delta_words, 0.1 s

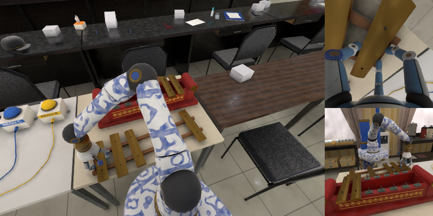R -325 722 291, -2 100 -1, -93 -2 -37, 52, tips 0 -52 147, 22 13 147, -22 12 147. Base. Camera 755, 0 75 66, 100 0 0

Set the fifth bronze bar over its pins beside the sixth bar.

R down 4 tipright 1 close 38t500525496i479488488m521488488 B500500500
